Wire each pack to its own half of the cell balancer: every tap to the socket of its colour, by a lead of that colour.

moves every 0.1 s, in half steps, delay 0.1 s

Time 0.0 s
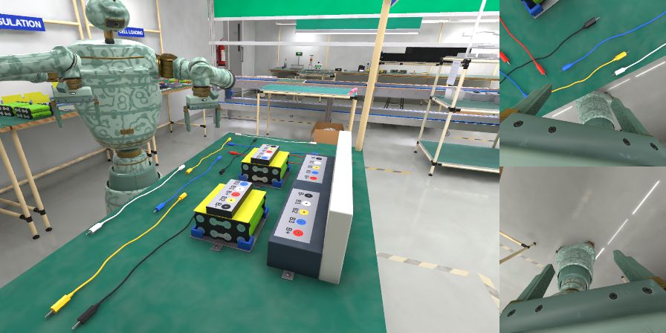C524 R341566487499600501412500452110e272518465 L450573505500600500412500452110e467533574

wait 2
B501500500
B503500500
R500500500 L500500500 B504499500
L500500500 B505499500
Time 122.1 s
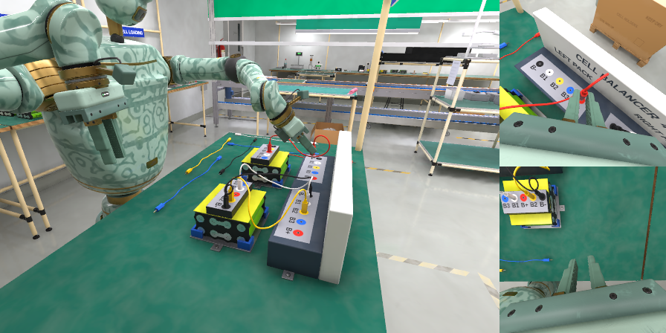C524 R433548364515599498487500401021e362514335 L543569432568572514519500402012e484516494

L503552503
L498538504
L500526503
L498516501
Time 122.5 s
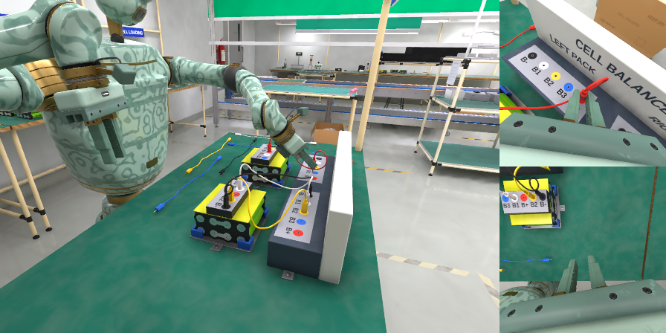C524 R433548364515599498487500401021e362514335 L544579432569571514520500402012e483523491

hold
hold
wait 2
L504498499
L507498496
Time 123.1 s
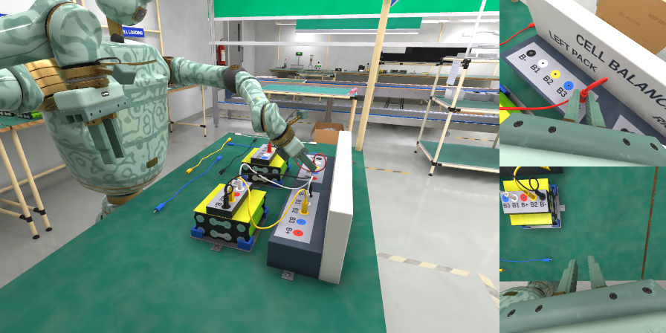C524 R433548364515599498487500401021e362514335 L544581432569571514520501402012e483524491

L505502496
L502506499
L500516500
L500522500
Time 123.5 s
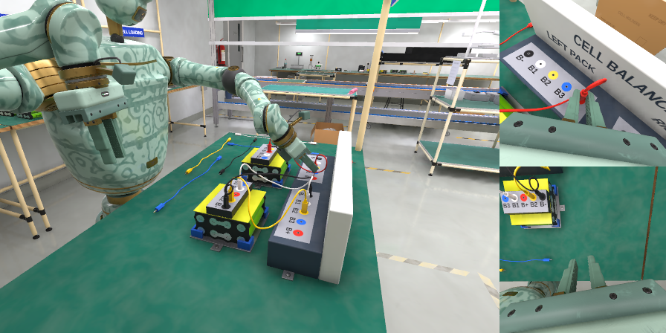C524 R433548364515599498487500401021e362514335 L545581432569571514520501402012e482525489

L500514500
hold
hold
hold
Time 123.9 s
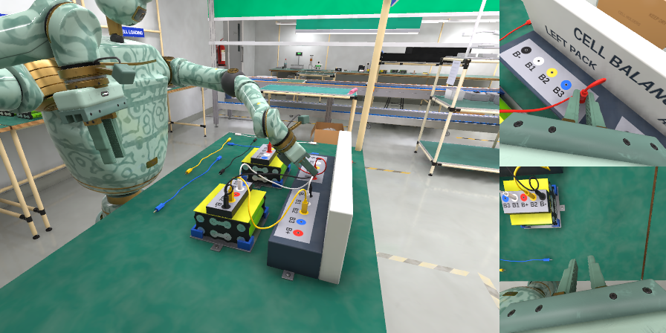C524 R433548364515599498487500401021e362514335 L545584431569571514520501402012e482527489

L500510503
L500520503
L501526502
L501532502
L501528502
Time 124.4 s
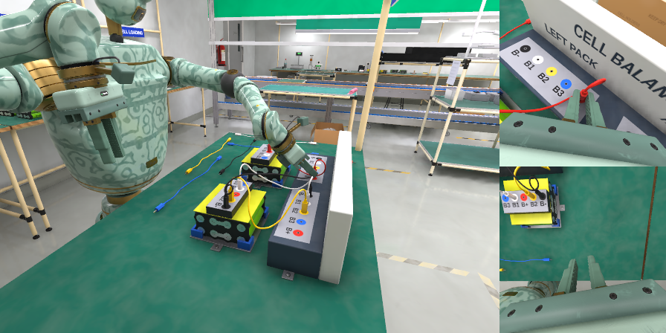C524 R433548364515599498487500401021e362514335 L545586431570570514520500402012e481529488

L500530503498500504500
hold
L500528503
L500518503
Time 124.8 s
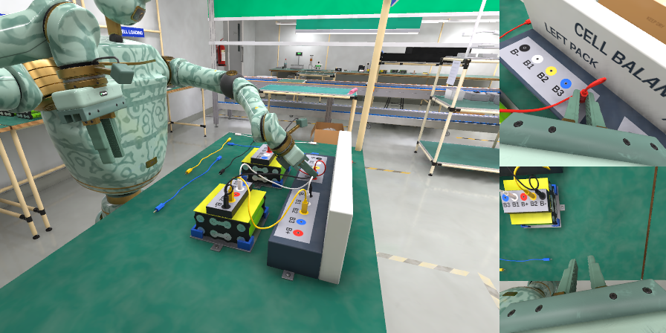C524 R432548364515599498487500401021e362514335 L545586431571569514520500402012e481529488

L501506502
L501500502e500490500
L500496503
hold
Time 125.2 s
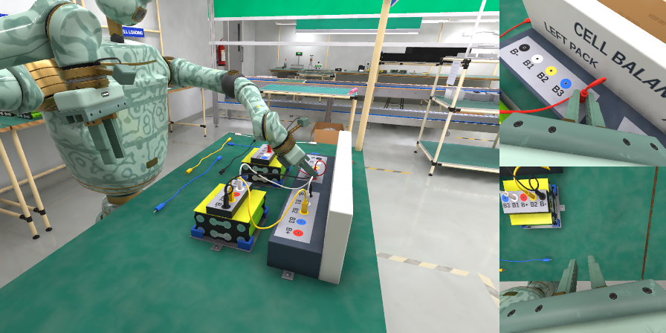C524 R433548364515599498487500401021e362514335 L546586431569571514520500402012e481528488

L498496501
hold
hold
L498496501500500500510
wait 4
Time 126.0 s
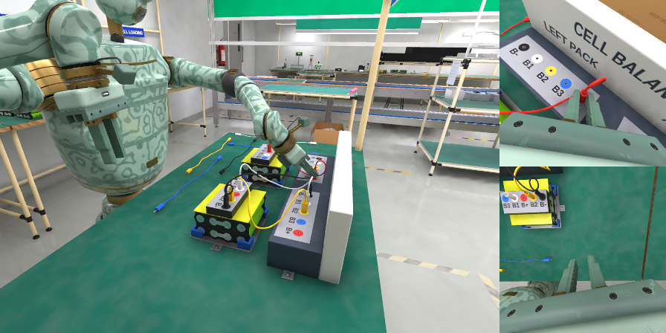C524 R433548364515599498487500401021e362514335 L546586431569571514519500402012e481527489

hold
hold
hold
hold
hold
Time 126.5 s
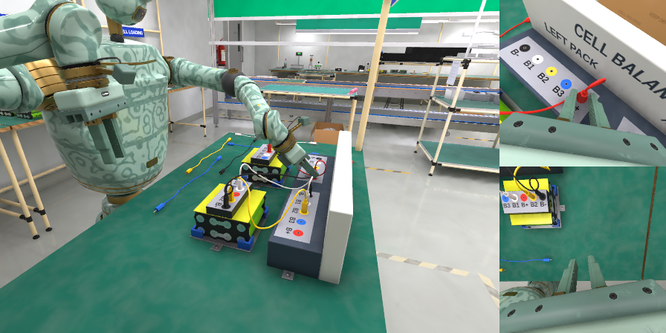C524 R433548364515599498487500401021e362514335 L546586432569571514520500402022e482527489

L483494499
L466488497
L453488503
L438490511
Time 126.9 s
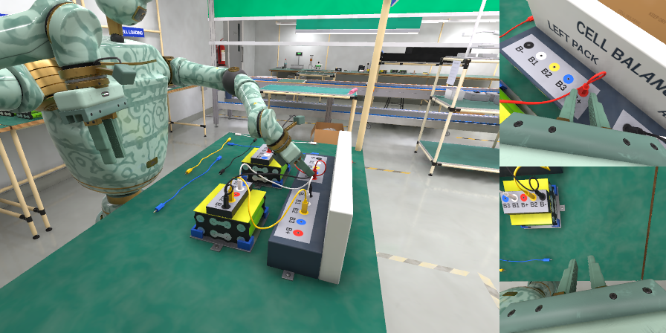C524 R433548364515599498487500401021e362514335 L541584431569571514519500402022e482526490

L419484519e514468525
L406474522e511456522
L418448520
L440428522501500502509
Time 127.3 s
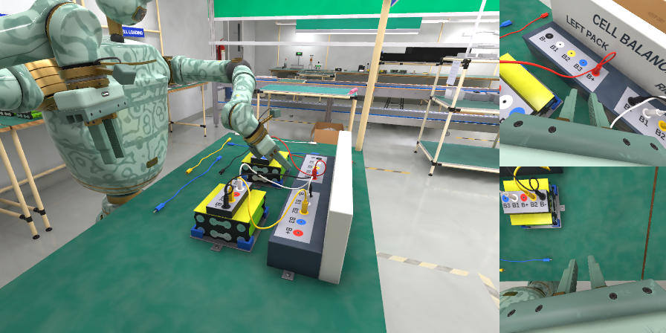C524 R433548364515599498487500401021e362514335 L523580435569571513519499402022e485519496

L449440549501500507500
L453464580499502514500
L460488595498506523500
L463504595498508531500
